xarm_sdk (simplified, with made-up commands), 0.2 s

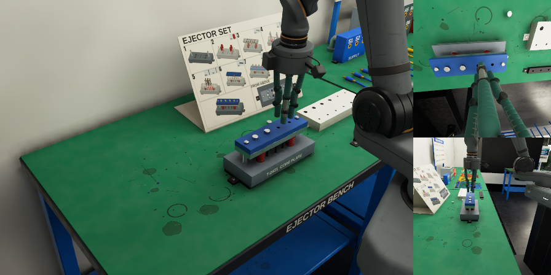R 472 -208 146, 0 0 -100, 40 -91 0, 25. Base. Camera 92 699 722, 47 -68 -56, -82 -57 0
arm.set_servo_cartesian([471.7, -207.5, 145.7, -179.9, 0.0, 23.8])
arm.set_gripper_position(165)
base.move(0.0, 0.0, 0.0)

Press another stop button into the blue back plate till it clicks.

arm.set_servo_cartesian([456.0, -251.4, 144.7, -180.0, 0.5, 32.3])
base.move(0.0, -0.1, 0.0)
